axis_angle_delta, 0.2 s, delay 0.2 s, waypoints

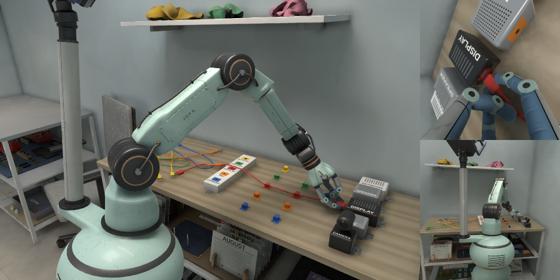R 463 -422 36, 6 -66 -75, -5 75 -66, 25, tips 0 28 103, 15 7 148, -16 5 149. Base. Camera -478 -604 622, 73 57 -37, 60 -80 -3

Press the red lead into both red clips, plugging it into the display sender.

position: 0.0 -0.4 -0.1; rotation: -0.96 0.04 0.26 0.3; gripper: 1.0; thumb: 0.0 -0.1 0.0; index: -1.5 -0.5 -0.7; middle: 1.7 -0.3 -0.7
base: 0.0 0.0 0.0
